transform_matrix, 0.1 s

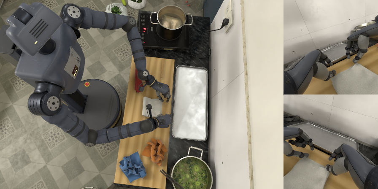R 620 -113 791, 1 43 -90, 99 14 8, 6, tips 15 31 124, 16 62 125, 6 44 74, -10 40 66, -21 39 60. L 614 -18 795, 33 -45 -83, -91 7 -40, 7, tips 15 -31 125, 15 -62 125, 6 -44 74, -10 -40 66, -22 -39 59. Base. Camera 507 -388 2007, -4 30 -95, 99 14 1
right matrix: -0.161 0.987 0.014 0.620 0.893 0.140 0.427 -0.113 0.419 0.081 -0.904 0.791; gripper: 0.006; thumb: 0.015 0.031 0.124; index: 0.016 0.062 0.125; middle: 0.006 0.044 0.074; ring: -0.010 0.040 0.066; little: -0.021 0.039 0.060
left matrix: -0.238 -0.914 0.330 0.614 -0.891 0.071 -0.448 -0.018 0.386 -0.400 -0.831 0.795; gripper: 0.007; thumb: 0.015 -0.031 0.125; index: 0.015 -0.062 0.125; middle: 0.006 -0.044 0.074; ring: -0.010 -0.040 0.066; little: -0.022 -0.039 0.059
base: 0.000 0.000 0.000

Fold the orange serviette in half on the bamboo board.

right matrix: -0.161 0.987 0.014 0.624 0.894 0.140 0.427 -0.119 0.419 0.081 -0.904 0.814; thumb: 0.015 0.031 0.125; index: 0.015 0.062 0.125; middle: 0.006 0.044 0.073; ring: -0.010 0.041 0.066
left matrix: -0.237 -0.914 0.330 0.619 -0.891 0.070 -0.448 -0.015 0.386 -0.400 -0.831 0.818; thumb: 0.015 -0.030 0.124; middle: 0.006 -0.044 0.073; ring: -0.010 -0.040 0.065; little: -0.021 -0.039 0.059
